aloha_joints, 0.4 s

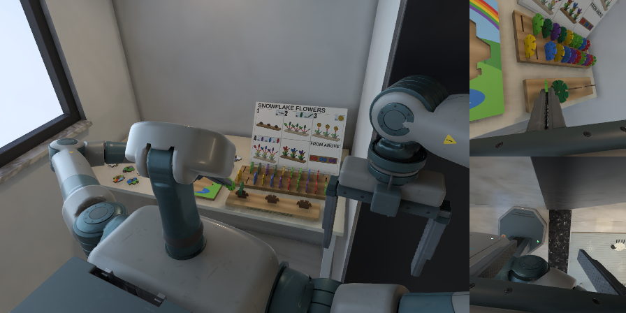R joints 6 123 58 139 -20 96 -110, 185 -276 421, 0 0 -100, 0 -100 0, 128. L joints 90 66 -105 112 -82 28 53, 633 251 90, 43 -61 -66, 10 -70 71, 3. Torso joints 604. Base. Camera -216 -247 845, 74 40 -54, 44 -89 -5
[1.563, 1.160, -1.833, 1.948, -1.430, 0.494, 0.928, 0.03, 0.109, 2.143, 1.018, 2.419, -0.356, 1.675, -1.918, 1.00, 0.604, 0.000, 0.000, 0.000]

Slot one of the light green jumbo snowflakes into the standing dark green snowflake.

[1.518, 1.113, -1.840, 1.944, -1.536, 0.449, 1.020, 0.00, 0.105, 2.139, 1.018, 2.431, -0.360, 1.667, -1.914, 1.00, 0.608, 0.000, 0.000, 0.000]
